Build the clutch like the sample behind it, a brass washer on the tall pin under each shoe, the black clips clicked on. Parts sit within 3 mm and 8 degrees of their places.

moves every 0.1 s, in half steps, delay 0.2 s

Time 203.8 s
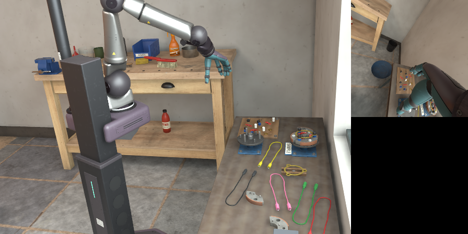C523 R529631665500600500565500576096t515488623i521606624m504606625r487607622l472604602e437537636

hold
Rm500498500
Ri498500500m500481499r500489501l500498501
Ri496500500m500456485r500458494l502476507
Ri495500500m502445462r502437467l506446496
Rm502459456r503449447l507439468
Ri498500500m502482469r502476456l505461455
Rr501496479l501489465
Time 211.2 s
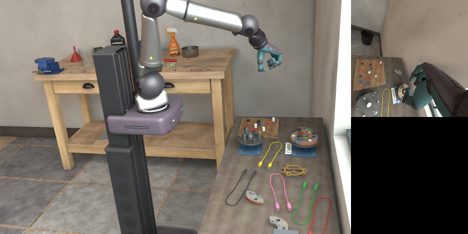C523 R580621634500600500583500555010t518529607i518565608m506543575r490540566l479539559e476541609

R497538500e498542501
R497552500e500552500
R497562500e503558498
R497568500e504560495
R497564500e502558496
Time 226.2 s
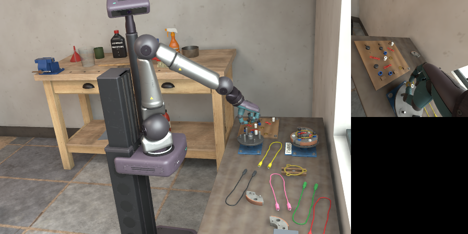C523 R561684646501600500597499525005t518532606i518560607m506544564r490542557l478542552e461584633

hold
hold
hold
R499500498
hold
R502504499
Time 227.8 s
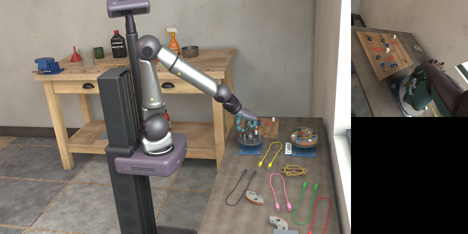C523 R559691643499600500597501525005t518532606i518560607m506544564r490542557l478542552e464584629

R497510500t500499500i500501500
Rt500496500i500503500
R499502498t500495501i500505499
Rt500497500
hold
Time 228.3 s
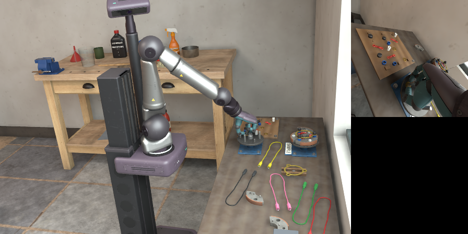C523 R558694643499600500597501525007t518531606i518561608m506544564r490542557l478542552e467585626

hold
hold
R499488498
R500476500500498500500t500498500i499502501m500500502r500499502l500499501
R506454505502494499500m500500506l500500503
R518438514500488497500m500499507r500499506l500500504
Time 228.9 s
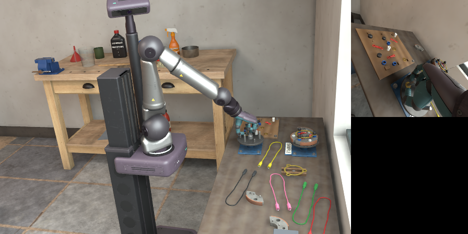C523 R559694642499600500597501525012t518528606i518565607m506544564r490542557l478542552e467585626

R544436530500480497500m500500506r500499505l500499503
R571446548500474497500i500501500m500500504r500500503l500499502
R593470562502472499500m500500503r500500502l501498503
R602500568502470499500r500500502
R591540563500470500500l501499503
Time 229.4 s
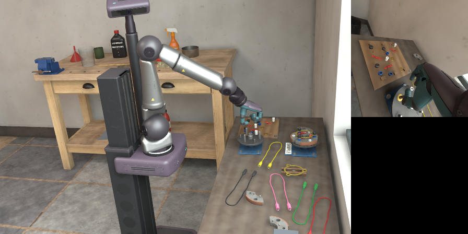C523 R566683648501600500593499536015t518526607i517568608m506544573r490541563l478540556e466585627

R576572552499472498500r500500502
R550586536500476497500
R527582520500480497500
R510558510
hold
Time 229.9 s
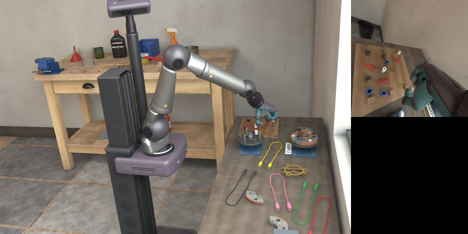C523 R582693659500600501585499553015t518526607i517568608m506544574r490541566l479539559e490592614

hold
hold
hold
hold
R498518497500498500500
R498534497
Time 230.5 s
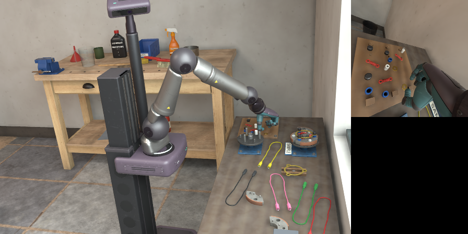C523 R583699660501600501582499557015t518526607i517568608m506544574r490541566l479539559e496596611

R498538497
R499530498t500505500i500495500
R497518500
Ri501495500
R497504500t500502500i501495500
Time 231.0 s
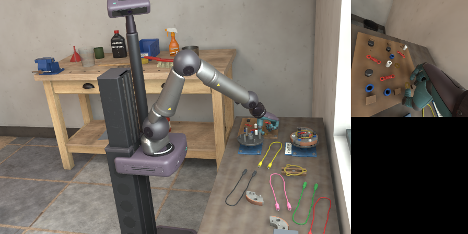C523 R583704659501600501582499557014t518527607i517567608m506544574r490541566l479539559e500598610

Ri501495500
Rt500502500i500495500
Rt500503500i500495500
Rt500500499i500499500
Rt500502499i500498499m500500499r500500499l500500499
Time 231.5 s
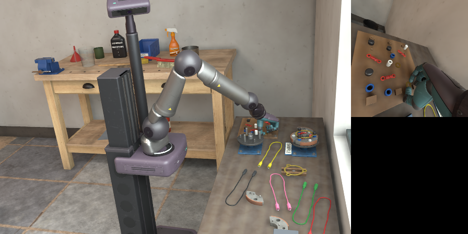C523 R583705660501600501582498557006t518531606i519560608m506544574r490541566l479539559e500598610

R496502498t501505497i501496497m500500497r500500497l501500497
R496492498
R496480498500498500500t501504498m500500497r500500497l501501497
R497454495500490500500t500503498i501495498m500500497r500500497l501501497
R494430492500478500500t499502498m500500497
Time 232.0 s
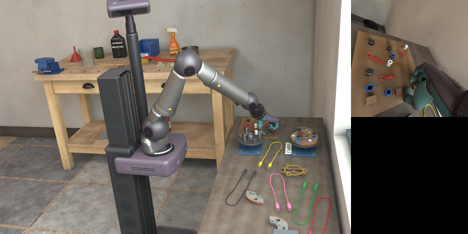C523 R583705659501600501582499557005t518532606i518560608m506544572r490541563l479539557e500598610

R488408476500462500500m500500497r500500497l500500498
R481398459500450500500t499502499m500500497l500500498
R469410432500442500500m500500497r500501497
R458430410500438500500i500496498m500500497l500501499
R450460391501438502500i500496498m500501498l500501499
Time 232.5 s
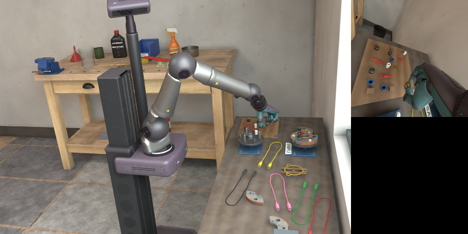C523 R582692657501600500571499570005t518532606i519560608m506544567r490540559l479540554e494598601

R446482386501440502500r500501499
R453504399501448502500
R461516417500458500500
R475518447498472501500
hold
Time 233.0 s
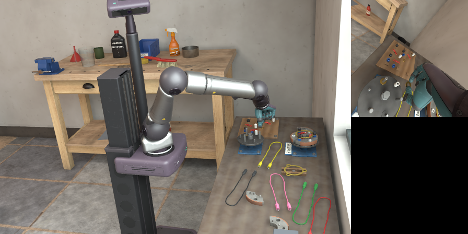C523 R573683637501600501538499593005t517532607i518560608m506545564r490542557l478541552e486606583

hold
hold
hold
hold
hold
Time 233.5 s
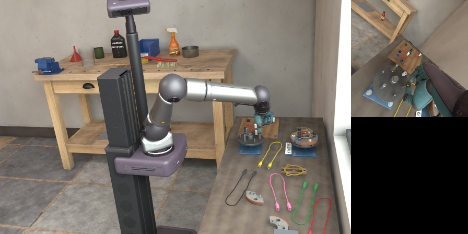C523 R571686631500600500526500597005t517532607i518560608m506545564r490542557l478541552e486610578

hold
hold
R498500504
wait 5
R498500501
R501504502
R502506503
R502508503
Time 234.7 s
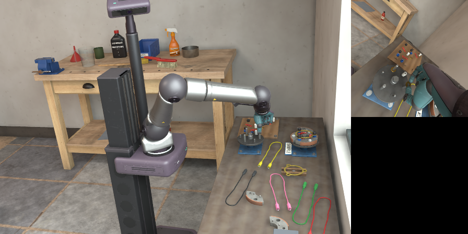C523 R571686631500600500526500597005t517532607i518560608m506545564r490542557l478541552e486610578

R501510502
R498516501
R497522500t500503498i501494498
R497526500t500502499i501496499m500500501r500500501l500500501
R497526500m500499502
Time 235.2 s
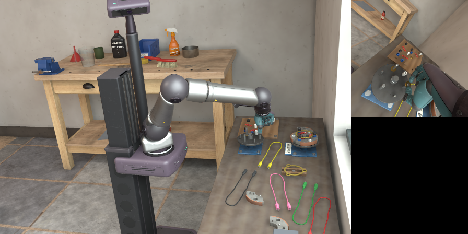C523 R571688631500600500526500597005t517532607i518560608m506545564r490542557l478541552e487611578

R497526500m500499503r500500502l500500502
R497522500t499501499i500497499m500500502
R498516501t500501500i500499500m500501499r500500499l501500500
R498510501t500499500i500501500l500500499
Rt500496500i500503499
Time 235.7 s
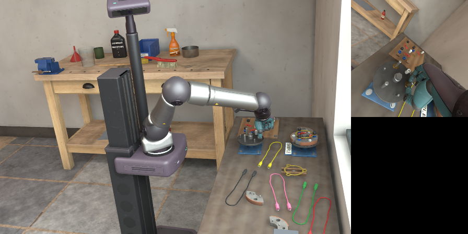C523 R571693631500600500526500597005t517532607i518560609m506544567r490542559l478541554e488613577

Rt500494501i499506500m500500499
Rt500496500i499506500m500499504r500500502l500500502
Rm500499505
Rt500501499m500500506r500499506l501498503
Ri500500499m500500505l501498503
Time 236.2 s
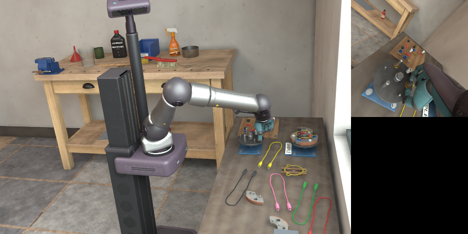C523 R571695631500600500526500597013t517527607i518565608m506544566r490542558l478541553e489613577

R497496500m500500504r500499505l501499504
R497488500
R497474500t500502500l500500502
R498448501500498500500t501508497i501492497m500500499
R500420503500496500500t500502500i500497500m500500501l500500501
